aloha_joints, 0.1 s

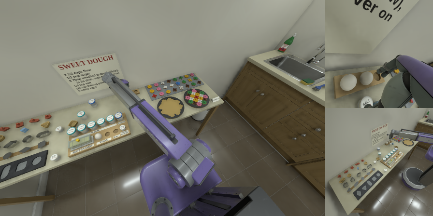R joints -15 89 246 -34 -77 72, 827 115 123, -2 1 -100, 61 -79 -2, 72, tips 15 4 122, 24 91 122, 7 91 123, -9 31 79, -18 32 70. Torso joints 700. Base. Camera 22 138 811, 53 -27 -80, -45 -89 0
[-0.267, 1.553, 0.246, -0.597, -1.335, 1.251, 0.78, 0.015, 0.004, 0.122, 0.024, 0.091, 0.122, 0.007, 0.091, 0.123, -0.009, 0.031, 0.079, -0.018, 0.032, 0.070, 0.700, 0.000, 0.000, 0.000]

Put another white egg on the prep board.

[-0.218, 1.525, 0.269, -0.608, -1.280, 1.240, 0.78, 0.015, 0.003, 0.122, 0.024, 0.091, 0.123, 0.007, 0.091, 0.123, -0.009, 0.031, 0.078, -0.018, 0.033, 0.071, 0.700, 0.000, 0.000, 0.000]
